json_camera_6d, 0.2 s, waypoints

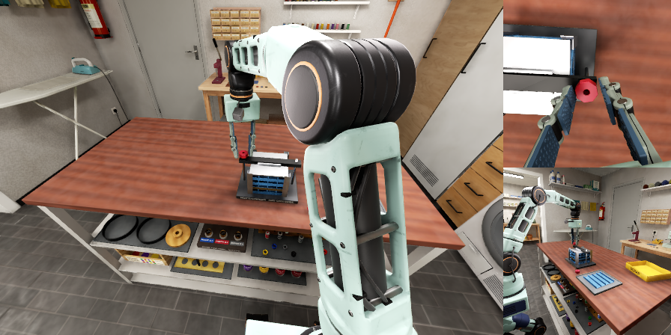R -29 -59 632, 0 77 64, -98 13 -16, 38. Base. Head 6 40. Camera 519, 0 -77 -64
{"arm": {"position": [-0.029, -0.059, 0.632], "rotation": [0.201, 0.631, -0.749, -0.980, 0.126, -0.156], "gripper": 0.038}, "base": [0.000, 0.000, 0.000], "head": [0.106, 0.699]}

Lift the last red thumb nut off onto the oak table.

{"arm": {"position": [-0.029, -0.058, 0.632], "rotation": [-0.283, 0.618, -0.734, -0.959, -0.185, 0.214], "gripper": 0.038}, "base": [0.000, 0.000, 0.000], "head": [0.104, 0.698]}
